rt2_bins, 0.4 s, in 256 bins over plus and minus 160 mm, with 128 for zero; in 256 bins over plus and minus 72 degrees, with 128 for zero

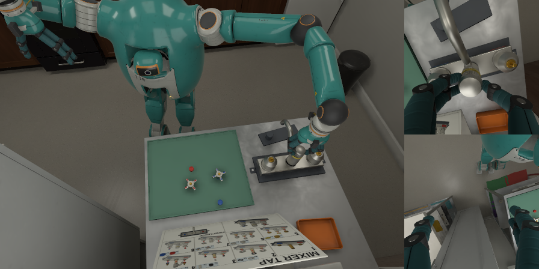R 289 -247 389, 0 0 -100, 0 100 0, 126, tips 0 -75 146, 12 74 147, -12 74 147. L 395 598 141, 0 -1 -100, 7 100 -1, 30, tips 0 23 144, 12 -24 146, -12 -24 146. Base. Camera 795 306 877, -50 -7 -86, -13 99 -1

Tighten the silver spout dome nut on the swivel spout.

0 128 128 128 128 128 128 0 128 128 128 128 128 128 128 128 128 128 127 127 128 127 43 224 128 128 128 128 128 128 128 128 128 128 128 128
